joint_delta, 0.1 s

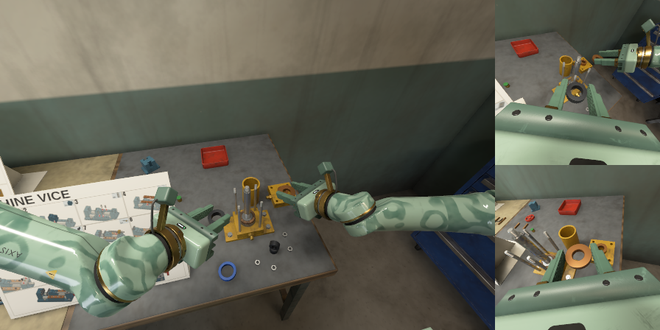R joints 59 66 -92 124 2 -43 -85, 477 -215 155, 79 35 -50, 41 -91 1, 48. L joints 99 28 -126 137 16 -70 -57, 389 -9 230, 61 -62 -48, -71 -70 0, 36. Torso joints 400. Base. Head -13 44. Camera 127 -18 621, 71 -16 -69, -22 -98 0

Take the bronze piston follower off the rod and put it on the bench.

R405470529440390465606490 L500500500500499500500464 B500500500
